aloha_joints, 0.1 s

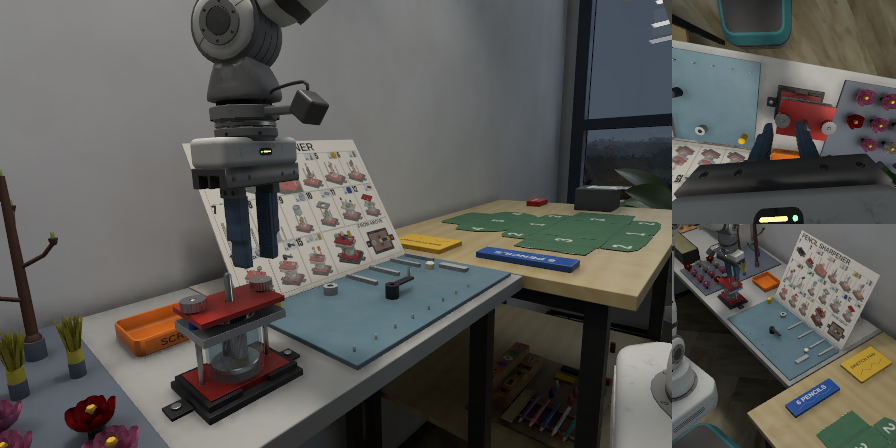R joints -21 15 108 0 56 17, 501 170 139, 0 0 -100, -7 100 0, 31. Torso joints 390. Camera 184 458 245, 57 -80 -19, -82 -58 -5
[-0.367, 0.267, 1.891, 0.003, 0.978, 0.296, 0.28, 0.390]

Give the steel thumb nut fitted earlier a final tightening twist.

[-0.363, 0.288, 1.920, 0.003, 0.929, 0.273, 0.28, 0.390]
